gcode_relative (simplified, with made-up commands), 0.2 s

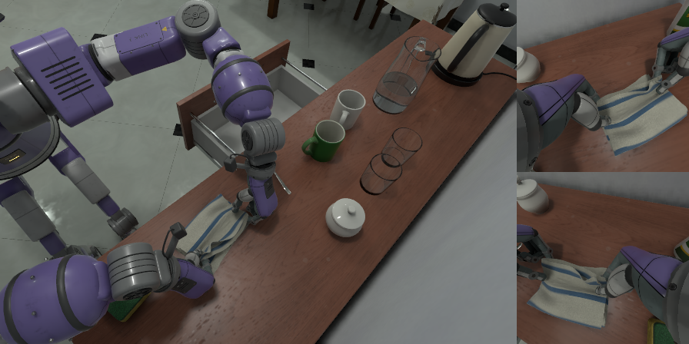R 546 184 862, -47 45 -76, 87 10 -48, 0, tips 15 38 125, 16 52 126, 7 45 63, -10 43 56. L 528 316 865, -35 -35 -87, -92 -3 38, 4, tips 15 -33 124, 16 -61 125, 7 -44 71, -10 -41 63. Camera 728 101 1545, -32 41 -85, 70 71 8

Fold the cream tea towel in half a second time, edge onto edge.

T1 G91 G1 X-0.1 Y0.1 Z0.0
T2 G91 G1 X-0.4 Y1.6 Z-0.3 A1.3 B-6.0 C2.2 S7.6
T2 M100 (index) 0.4 1.5 0.8
T2 M100 (middle) 0.8 -0.3 -0.5
